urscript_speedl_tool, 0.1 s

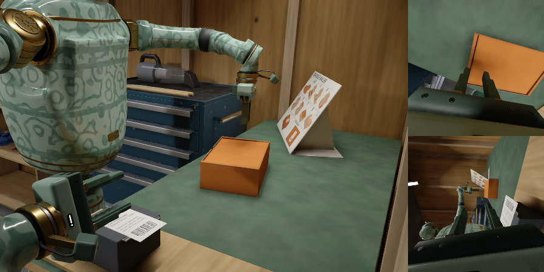R -128 256 521, 54 1 84, 22 96 -15, 41. L 146 293 1156, 1 100 -2, -26 -1 -97, 30. Base. Camera 450, 1 29 96, 100 -3 0

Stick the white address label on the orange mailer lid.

speedl(in_tool([0.000, 0.026, 0.001, 0.00, 0.00, 0.00]), a=5) # right
rq_move(161) # right
speedl(in_tool([-0.009, 0.004, 0.027, 0.00, 0.00, 0.00]), a=5) # left
rq_move(185) # left
set_base([0.000, 0.000, 0.00])
